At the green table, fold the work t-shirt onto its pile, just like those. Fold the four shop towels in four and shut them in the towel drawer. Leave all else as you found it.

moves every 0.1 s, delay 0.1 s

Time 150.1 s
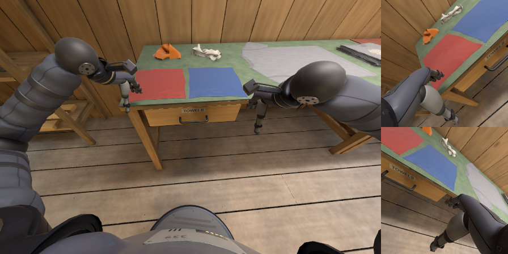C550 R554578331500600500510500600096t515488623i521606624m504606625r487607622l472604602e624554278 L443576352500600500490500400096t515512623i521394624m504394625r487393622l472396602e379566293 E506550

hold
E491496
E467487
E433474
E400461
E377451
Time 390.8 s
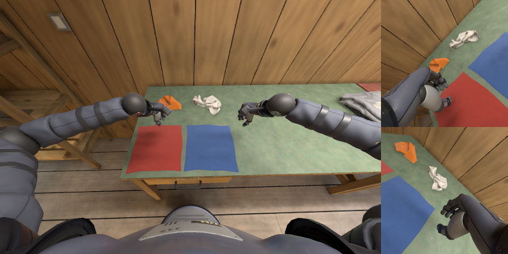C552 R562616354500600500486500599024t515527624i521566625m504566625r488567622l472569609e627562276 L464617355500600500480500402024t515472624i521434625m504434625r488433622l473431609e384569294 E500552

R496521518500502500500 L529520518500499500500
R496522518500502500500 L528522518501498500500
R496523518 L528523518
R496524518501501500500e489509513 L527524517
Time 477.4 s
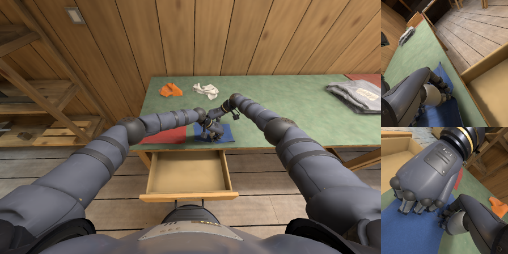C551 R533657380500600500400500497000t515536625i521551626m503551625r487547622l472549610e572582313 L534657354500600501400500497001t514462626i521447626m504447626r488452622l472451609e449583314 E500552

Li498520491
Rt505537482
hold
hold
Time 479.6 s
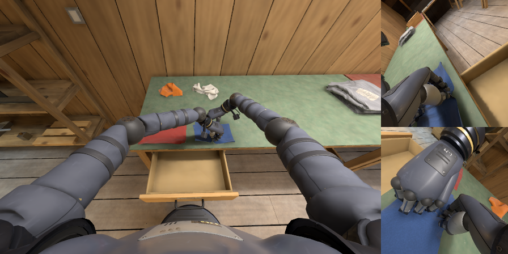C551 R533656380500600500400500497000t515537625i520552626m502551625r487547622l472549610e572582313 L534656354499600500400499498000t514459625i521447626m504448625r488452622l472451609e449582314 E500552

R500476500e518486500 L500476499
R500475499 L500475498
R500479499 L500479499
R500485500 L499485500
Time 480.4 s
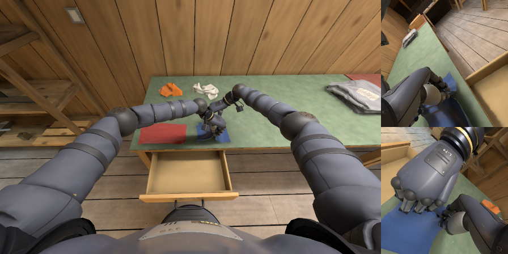C552 R533643380500600500400500497000t515537625i520552626m502551625r487547622l472549610e581575312 L534643354499600500400499498000t514459625i520447626m504448625r488452622l472451609e444575317 E500552

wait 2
R500494500 L500494500
R500487500 L500487499
R500480501 L500480499e495486504
R499476500 L499476499e495483505
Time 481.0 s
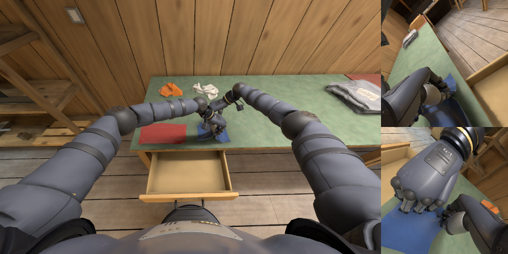C552 R533641380500600500400500497000t515537625i520552626m502551625r487547622l472549610e582574312 L534641354500600500400500498000t514459625i520447626m504448625r488452622l472451609e444573317 E500552

R499473501 L499474500e494484504
R499474500 L499474500e494485503
R497474499 L497474498e492485503
R494474498 L495475497e489484502
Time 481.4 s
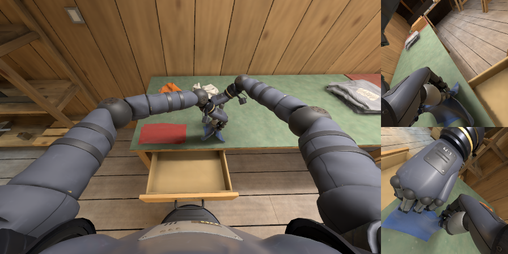C552 R533630380500600500400500497000t515537625i520552626m502551625r487547622l472549610e586569312 L534630354499600500400500497000t514459625i520447626m504448625r488452622l472451609e441566319 E500552

R493477498 L493478496
R493480497 L493481496
R494485498 L494486497
R496490499 L496491497
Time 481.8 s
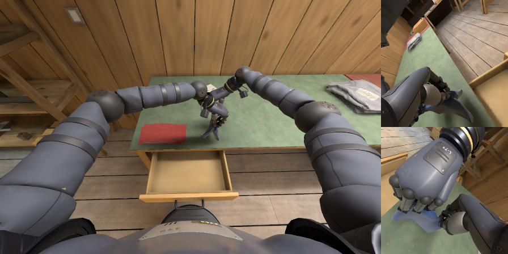C552 R531621379500600500400500497000t515537625i520552626m502551625r487547622l472549610e588565313 L531621353499600500400499497000t514459625i520447626m504448625r488452622l472451609e437561320 E500552

R498495499 L498495498
hold
hold
hold
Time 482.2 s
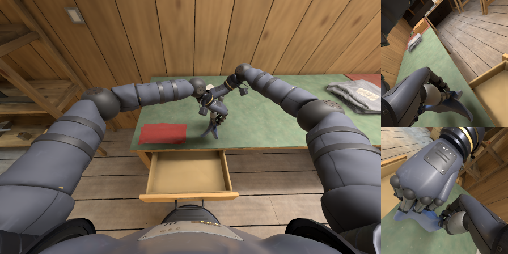C552 R530618378500600499400500497000t515537625i520552626m502551625r487547622l472549610e588564312 L530618352500600500400500498000t514459625i520447626m504448625r488452622l472451609e435559320 E500552

hold
hold
hold
hold
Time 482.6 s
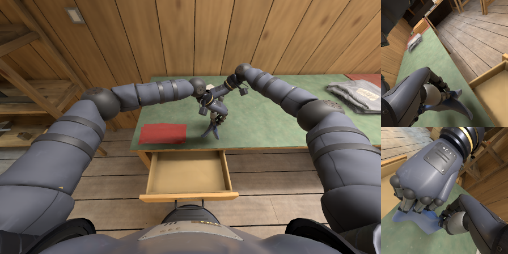C552 R530618378500600499400500497000t515537625i520552626m502551625r487547622l472549610e588564312 L530618352500600500400500498000t514459625i520447626m504448625r488452622l472451609e435559320 E500552

hold
hold
hold
hold
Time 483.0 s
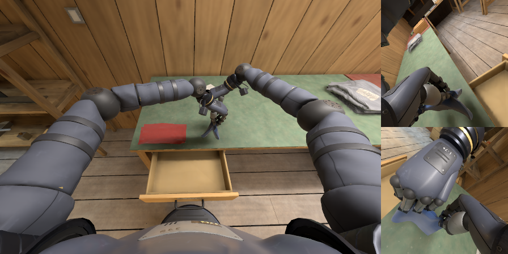C552 R530618378500600499400500497000t515537625i520552626m502551625r487547622l472549610e588564312 L530618352500600500400500498000t514459625i520447626m504448625r488452622l472451609e435559320 E500552

hold
hold
hold
hold
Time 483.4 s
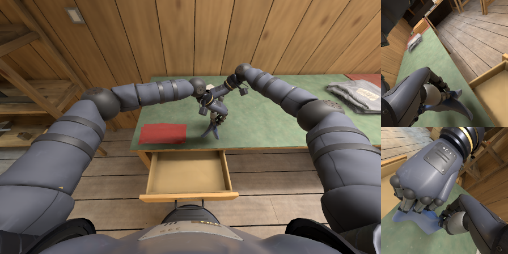C552 R530618378500600499400500497000t515537625i520552626m502551625r487547622l472549610e588564312 L530618352500600500400500498000t514459625i520447626m504448625r488452622l472451609e435559320 E500552

hold
hold
hold
hold
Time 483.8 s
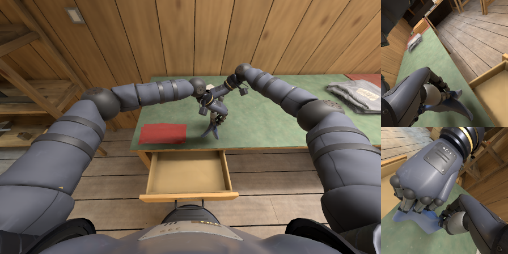C552 R530618378500600499400500497000t515537625i520552626m502551625r487547622l472549610e588564312 L530618352500600500400500498000t514459625i520447626m504448625r488452622l472451609e435559320 E500552

hold
hold
hold
hold
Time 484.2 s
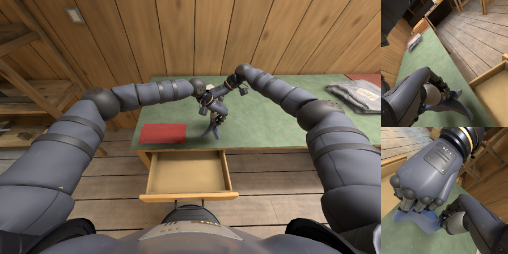C552 R530618378500600499400500497000t515537625i520552626m502551625r487547622l472549610e588564312 L530618352500600500400500498000t514459625i520447626m504448625r488452622l472451609e435559320 E500552

R494500494 L494501493
R487500487500500501500e508498496 L487501485500500501500
R480500479500501502500 L480500478500500502500
R476499473500500503500 L476500473500500502500
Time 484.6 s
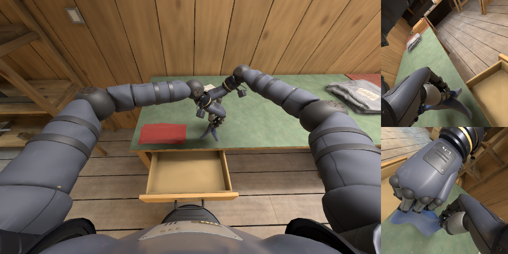C552 R525618373499600499400499498000t515537625i520552626m502551625r487547622l472549610e591563311 L525618347498600500400498498000t514459625i520447626m504448625r488452622l472451609e429558319 E500552

R474500471500500503500 L474500470499500503500e471489495
R473500472500500503500 L473500471499500503500e472488494
R472500472500500503500 L473501472499500503500
R472501473500500503500 L472501472499500503500
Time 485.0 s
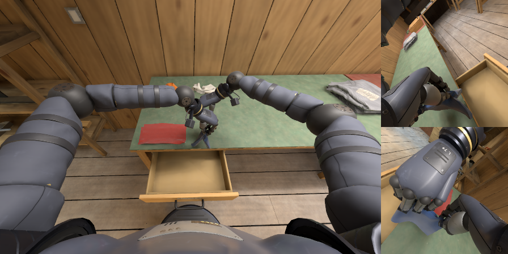C552 R513618361495600499400495497000t515537625i520552626m502551625r487547622l472549610e595565309 L514619335494600500400494498000t514459625i520447626m504448625r488452622l472451609e417554317 E500552

R472501473500500504500 L472501472500500504500
R471501473500500504500 L472501473500500504500
R471502473500500504500e498501501 L472502473499500504500
R471503474500500504500 L471502473499500504500
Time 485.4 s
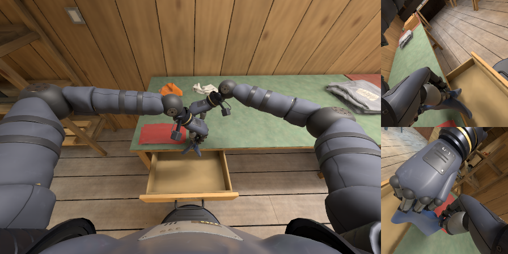C552 R503619351490600499401490497000t515537625i520552626m502551625r487547622l472549610e595567309 L503619325490599500401490498000t514459625i520447626m504448625r488452622l472451609e409552314 E500552

R471503475500500504500 L471503474500500504500e476492488
R471505474500500504500 L471505474500500503500
R471507475500500504500 L472507474499500503500
R471509475500500504500 L472509474499500504500
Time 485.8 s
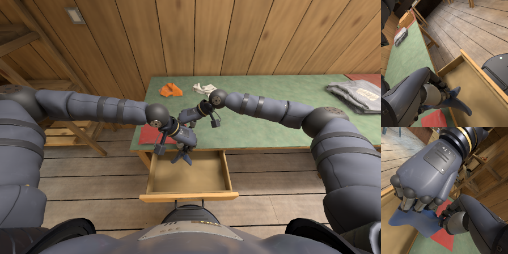C552 R489621339484599499401484497000t515537625i520552626m502551625r487547622l472549610e592568310 L489621313485599500401485498000t514459625i520447626m504448625r488452622l472451609e396550307 E500552

R470511476500501504500 L472511476499500505500
R470512477500501504500e485507505 L471512477499500505500
R470514479500500505500m503490495e483509505 L470514478500500505500
R470516481500500506500 L471516481500500505500
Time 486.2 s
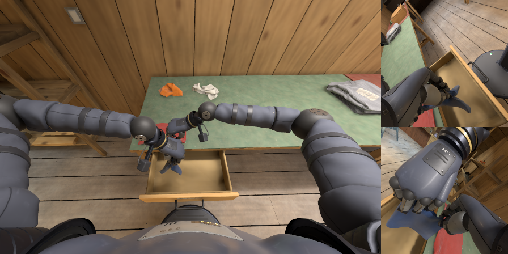C552 R478625330479598499402479498000t515538625i520552626m502551626r487547622l472549610e587571311 L478625304479598499402479498000t514459625i520447626m504448625r488452622l472451609e390551302 E500552

R471520485500500507500 L472519484499500506500
R472523488500500508500 L472522487499500508500e490504490
R475527491500500508500 L475527490500500509500e495506495
R478531493500500509500 L479531493500500509500
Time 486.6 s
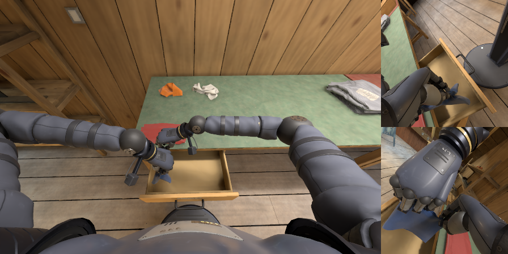C552 R465634324470595498405469498000t515538625i520552626m504551626r487547622l472549610e580579311 L466634297470595499405470498000t514459625i520447626m504448625r488452622l472451609e383553296 E500552

R484535495500500509500 L484534495500500509500
R489536498500501509500 L489536497500500509500
R494534499500501508500 L494535499500500508500
R498531500501500506500 L498531500500499506500
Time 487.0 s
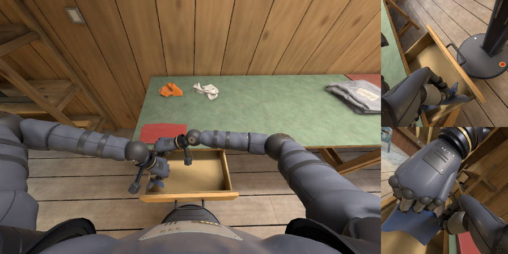C552 R459648322458591498409458498000t515538625i520552626m504551626r487547622l472549610e575594305 L459648296458591499409458498000t514459625i520447626m504448625r488452622l472451609e385559297 E500552

R500524501501500504500 L500524500500500504500
R499516500500500503500 L500517500500500503500
R499508500 L500509500
hold
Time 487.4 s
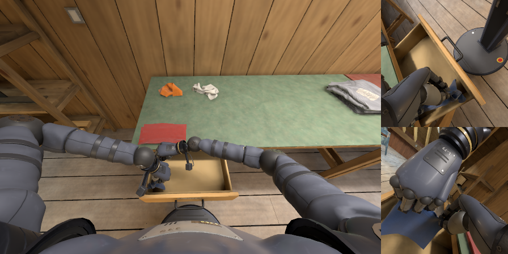C552 R458657322453588498412453498000t515538625i520552626m504551626r487547622l472549610e572606296 L458657295453588499412453498000t514459625i520447626m504448625r488452622l472451609e389565300 E500552

R501499501501500500500
hold
hold
R500499501
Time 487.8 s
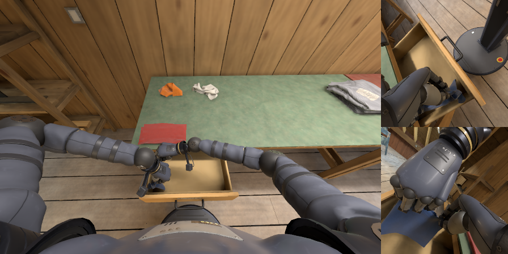C552 R458657322453588498412453498000t515538625i520552626m504551626r487547622l472549610e572606295 L459657295453588499412453498000t514459625i520447626m504448625r488452622l472451609e390566300 E500552

hold
hold
hold
hold
